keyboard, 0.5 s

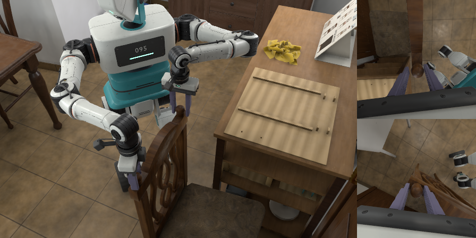R -165 898 576, 0 100 0, 7 0 100, 44. L -16 897 888, 0 100 0, -95 0 32, 46. Base. Camera 1880, -2 73 69, 100 3 0

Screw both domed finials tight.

R> w1 q60 L> a1 q60
